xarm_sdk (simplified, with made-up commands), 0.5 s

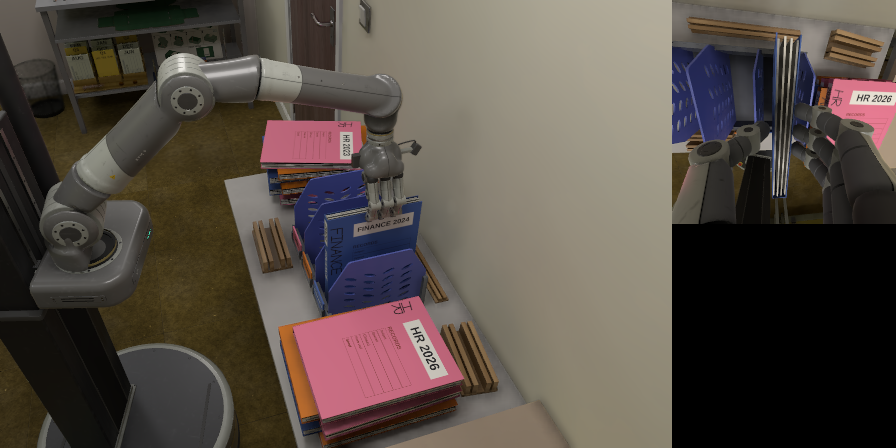R 723 98 318, 3 -11 -99, 28 -95 11, 29, tips 0 -32 176, 30 21 178, 0 21 178, -30 21 178. Base. Camera 578 -915 1181, 3 74 -67, 100 -3 1
arm.set_servo_cartesian([723.1, 97.7, 318.5, 173.6, 0.3, 16.1])
arm.set_gripper_position(164)
arm.move_thumb(0.0, -31.6, 176.2)
arm.move_index(30.3, 21.0, 177.9)
arm.move_middle(0.0, 21.1, 177.6)
arm.move_ring(-30.3, 20.9, 178.1)
base.move(0.0, 0.0, 0.0)

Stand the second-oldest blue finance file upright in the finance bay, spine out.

arm.set_servo_cartesian([722.6, 99.4, 322.1, 173.6, 0.3, 16.1])
arm.set_gripper_position(149)
arm.move_thumb(0.0, -29.0, 176.1)
arm.move_index(30.3, 20.7, 177.8)
arm.move_middle(0.0, 21.8, 177.6)
arm.move_ring(-30.3, 21.5, 178.0)
